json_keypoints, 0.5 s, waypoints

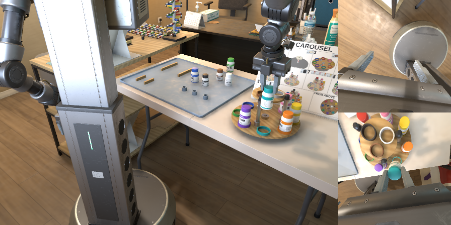R -10 -629 936, 15 -9 -98, -53 -85 0, 34. L 95 248 584, 8 -3 -100, -13 -99 2, 110. Base. Camera -934 -457 1373, 84 17 -51, 18 -98 -3
{"right": {"points": [-28.0, -618.3, 1054.4, 4.1, -606.4, 936.3, -24.1, -651.9, 936.2]}, "left": {"points": [84.9, 251.0, 703.4, 86.6, 183.4, 584.9, 103.0, 312.4, 582.9]}, "base": [0.0, 0.0, 0.000]}

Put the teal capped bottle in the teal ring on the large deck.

{"right": {"points": [-30.5, -618.1, 964.8, -1.0, -609.2, 846.4, -25.7, -649.6, 846.7]}, "left": {"points": [85.2, 250.9, 703.4, 86.8, 183.3, 584.9, 103.2, 312.3, 582.9]}}
